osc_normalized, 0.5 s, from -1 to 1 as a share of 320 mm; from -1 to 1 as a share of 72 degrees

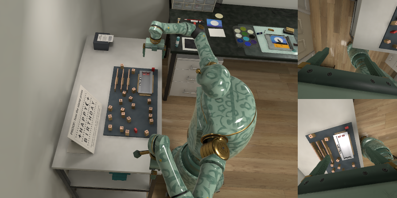R 423 -420 1047, 1 2 -100, -100 -5 -1, 110. L 348 306 1067, 0 -1 -100, 0 -100 1, 110. Base. Camera 398 752 2165, 1 -59 -80, -99 -11 7

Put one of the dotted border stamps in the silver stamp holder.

[-0.007, -0.016, -0.011, -0.003, 0.000, -0.039, -1.00, 0.000, 0.000, 0.000, 0.000, 0.000, 0.000, -1.00, 0.000, 0.000, 0.000]
